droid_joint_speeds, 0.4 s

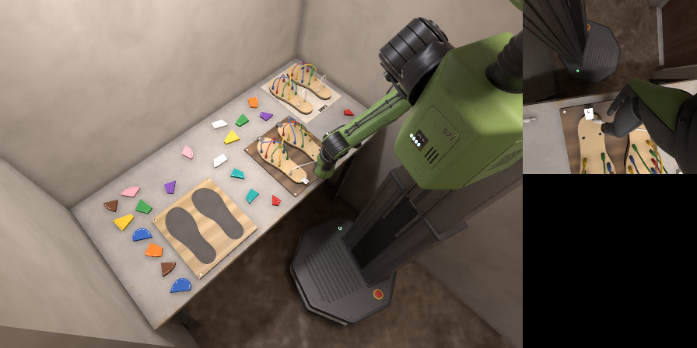R joints -44 14 115 -72 -58, 95 -295 69, -23 -69 -69, 30 62 -73, 9, tips 15 30 125, 15 64 125, 7 44 74, -10 40 66. Torso joints 916. Base. Camera 563 199 1105, -20 -45 -87, -92 39 1

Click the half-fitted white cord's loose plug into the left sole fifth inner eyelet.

[-0.10, 0.04, -0.06, 0.33, -0.01, 0.97, 0.000, 0.002, -0.001, 0.002, -0.005, -0.001, -0.002, 0.000, 0.002, 0.000, 0.000, 0.001, 0.000, 0.000, 0.000, 0.000]
